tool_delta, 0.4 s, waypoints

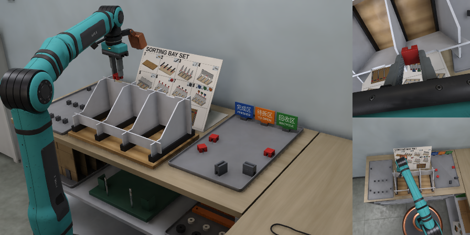R -266 588 1635, 1 100 0, -72 1 70, 29. Base. Camera 827, -2 44 90, 100 5 0

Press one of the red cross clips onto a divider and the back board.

R483603509499500489471 B500500500
